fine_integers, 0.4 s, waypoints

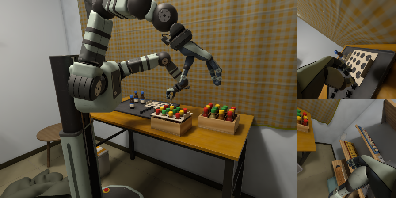R 470 -306 379, 0 0 -100, 100 0 0, 81, tips 13 -10 103, 18 89 104, 3 90 105, -11 90 102. L 400 532 96, -20 16 -97, 71 -66 -26, 13, tips 12 -26 104, 19 -52 105, 5 -52 105, -8 -34 55. Base. Camera 377 -825 472, -11 96 -27, 99 10 -4
46993,-30633,37920,-22215,-22196,19,8060,1253,-1034,10329,1775,8898,10428,330,8962,10529,-1055,8989,10218,40032,53236,9597,-26637,-11651,1815,1307,1231,-2642,10408,1943,-5180,10500,485,-5238,10457,-849,-3390,5540,0,0,0

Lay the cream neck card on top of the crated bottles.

46992,-30572,37934,-22219,-22198,24,8060,1251,-1032,10330,1776,8896,10428,329,8961,10529,-1056,8988,10219,37643,56550,7417,-25119,-14420,1924,1312,1226,-2623,10411,1943,-5199,10506,483,-5256,10465,-847,-3390,5550,0,-4,2
